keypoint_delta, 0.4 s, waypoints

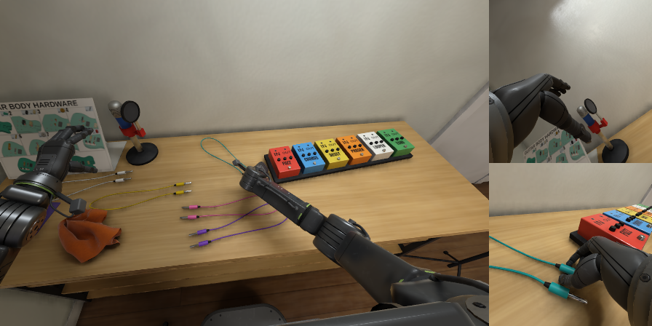R 36 646 510, -31 86 40, 75 -3 67, 11, tips 14 22 105, 13 54 106, 5 37 62, -8 34 55, -18 33 50. L -376 336 331, -1 62 79, 1 79 -62, 81, tips 13 10 103, 18 -89 104, 3 -89 105, -11 -90 102, -24 -88 86. Base. Head -6 49. Camera 659, 0 75 66, 100 0 0

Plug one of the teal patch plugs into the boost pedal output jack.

R500501501510499507494500493t499509499i501490499m500500501r500500500l500500500 L500500501 B500500500 E499500
